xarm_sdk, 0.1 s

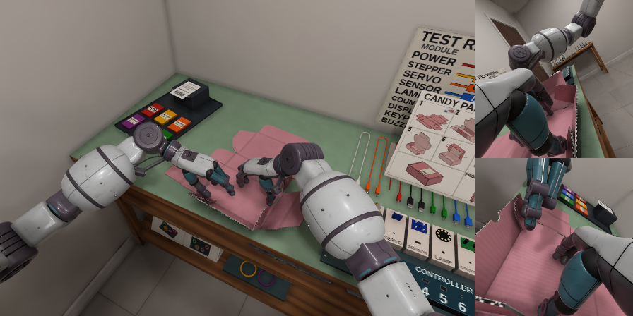R 728 17 822, 1 0 -100, 26 97 1, 91, tips 22 1 153, 30 113 154, 6 111 153. L 635 101 873, 8 -50 -86, -13 85 -51, 46, tips 21 -13 153, 21 -104 155, 9 -54 93. Base. Camera 204 -183 1558, 62 31 -72, 46 -89 1
right.set_servo_cartesian([728.5, 16.5, 821.7, 179.6, 0.3, 164.9])
right.set_gripper_position(649)
right.move_thumb(21.5, 0.9, 153.0)
right.move_index(29.8, 113.1, 154.5)
right.move_middle(6.1, 111.2, 153.5)
left.set_servo_cartesian([634.9, 100.5, 873.5, -149.6, -0.1, -171.2])
left.set_gripper_position(326)
left.move_thumb(20.9, -13.2, 152.9)
left.move_index(21.3, -104.2, 154.6)
left.move_middle(8.6, -54.2, 93.3)
base.move(0.0, 0.0, 0.0)

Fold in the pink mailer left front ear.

right.set_servo_cartesian([727.6, 13.4, 795.7, 180.3, 0.0, 164.9])
right.set_gripper_position(541)
right.move_thumb(21.5, 8.9, 154.0)
right.move_index(29.9, 109.0, 155.4)
right.move_middle(6.1, 110.6, 154.5)
left.set_servo_cartesian([652.6, 107.1, 874.0, -149.6, -0.6, -169.2])
left.set_gripper_position(337)
left.move_thumb(22.7, -12.0, 152.8)
left.move_index(21.4, -104.0, 154.6)
left.move_middle(8.6, -54.2, 93.6)
base.move(0.0, 0.1, 0.0)
